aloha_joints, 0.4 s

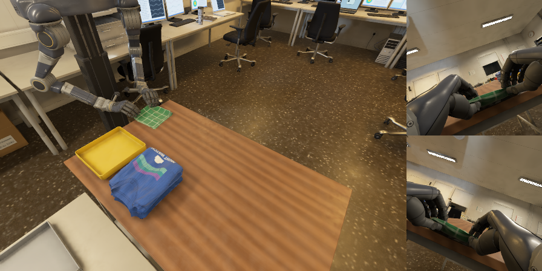R joints -33 -34 -6 91 29 41 -14, 346 -47 827, 74 40 -54, 59 1 81, 0, tips 16 42 122, 21 57 125, 4 56 124, -13 53 121, -27 54 109. L joints -27 -34 -8 90 25 41 -11, 346 49 827, 75 -38 -54, -59 -1 -81, 0, tips 16 -39 123, 21 -55 125, 4 -54 125, -13 -50 122, -28 -51 109. Torso joints 608. Base. Camera 1228 -529 1514, -46 57 -68, 77 64 1
[-0.471, -0.594, -0.141, 1.579, 0.430, 0.712, -0.198, 0.00, 0.016, -0.039, 0.123, 0.021, -0.055, 0.125, 0.004, -0.054, 0.125, -0.013, -0.050, 0.122, -0.028, -0.051, 0.109, -0.570, -0.588, -0.101, 1.583, 0.501, 0.716, -0.238, 0.00, 0.016, 0.042, 0.122, 0.021, 0.057, 0.125, 0.004, 0.056, 0.124, -0.013, 0.053, 0.121, -0.027, 0.054, 0.109, 0.608, 0.000, 0.000, 0.000]

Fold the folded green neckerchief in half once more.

[-0.439, -0.622, -0.147, 1.678, 0.458, 0.598, -0.225, 0.00, 0.017, -0.054, 0.118, 0.020, -0.045, 0.121, 0.004, -0.051, 0.123, -0.013, -0.050, 0.122, -0.028, -0.051, 0.109, -0.536, -0.617, -0.100, 1.685, 0.530, 0.596, -0.272, 0.00, 0.016, 0.052, 0.118, 0.021, 0.049, 0.122, 0.004, 0.054, 0.123, -0.013, 0.053, 0.121, -0.027, 0.055, 0.109, 0.608, 0.000, 0.000, 0.000]
